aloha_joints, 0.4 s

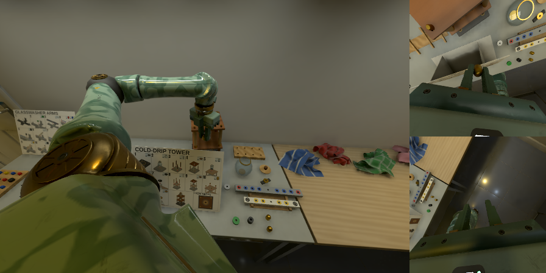R joints 61 91 -23 129 141 -123 83, 335 -395 502, 38 0 -92, 0 -100 0, 34. L joints 104 83 -101 117 126 -108 81, 360 410 331, 0 0 -100, 21 -98 0, 19. Torso joints 456. Base. Head 51 40. Camera 85 66 703, 48 59 -65, 78 -63 0
[1.808, 1.440, -1.771, 2.034, 2.196, -1.883, 1.410, 0.17, 1.067, 1.590, -0.408, 2.260, 2.468, -2.148, 1.441, 0.31, 0.456, 0.000, 0.000, 0.000, 0.893, 0.703]

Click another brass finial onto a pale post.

[1.836, 1.440, -1.704, 1.718, 2.293, -2.033, 1.238, 0.00, 1.067, 1.590, -0.408, 2.259, 2.467, -2.148, 1.440, 0.31, 0.456, 0.000, 0.000, 0.000, 0.892, 0.703]
